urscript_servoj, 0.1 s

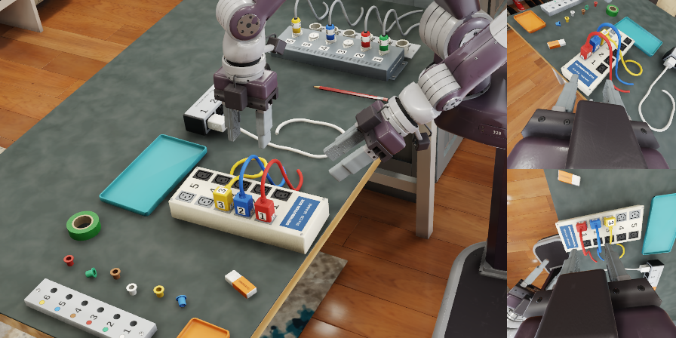R joints 47 13 17 93 2 52 -42, 342 -483 213, 6 -3 -100, -9 -100 3, 47. L joints -69 6 82 45 36 -9 -31, 284 -351 133, 38 -73 -56, -89 -46 0, 47. Torso joints 583. Camera 1371 26 1077, -69 -34 -63, -36 93 -11
servoj([0.8167, 0.2334, 0.3000, 1.6300, 0.0266, 0.9118, -0.7409]) # right
rq_move(128) # right
servoj([-1.2129, 0.0968, 1.4313, 0.7783, 0.6220, -0.1649, -0.5449]) # left
rq_move(127) # left
set_torso([0.583])

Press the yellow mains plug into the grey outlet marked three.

halt
